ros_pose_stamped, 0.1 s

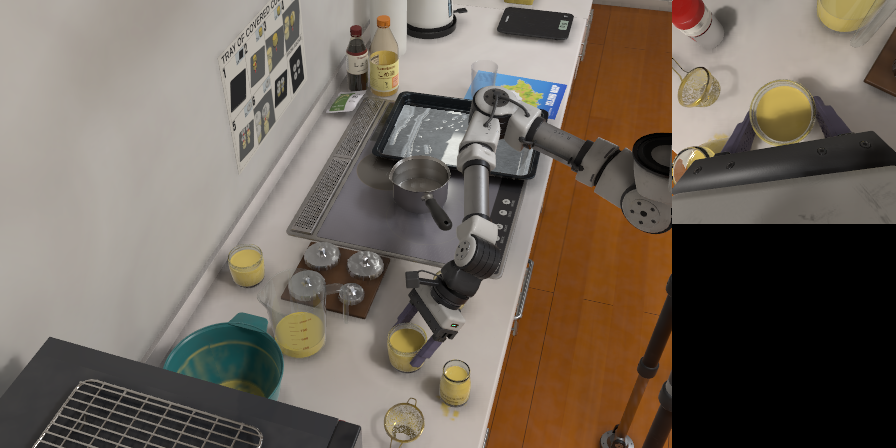R 630 337 51, 45 42 -79, 68 -74 0, 74. Base. Camera 386 1210 1196, 29 -68 -67, -94 -35 -6
pose: {position: {x: 0.6303, y: 0.3372, z: 0.0507}, orientation: {x: -0.881, y: -0.343, z: -0.303, w: 0.119}}
gripper: {position: 0.0745}
base: {forward: 0.0000, left: 0.0000, turn_left: 0.000}

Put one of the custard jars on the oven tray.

pose: {position: {x: 0.6314, y: 0.3353, z: 0.0552}, orientation: {x: -0.881, y: -0.344, z: -0.303, w: 0.119}}
gripper: {position: 0.0646}
base: {forward: -0.0002, left: 0.0000, turn_left: 0.000}
